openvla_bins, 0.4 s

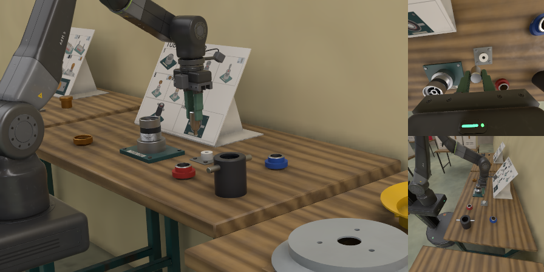R -25 -56 1803, 5 97 25, 60 17 -78, 26. Base. Camera 523, -4 -97 -25

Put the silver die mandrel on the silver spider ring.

75 91 147 128 128 128 1 128 128 128
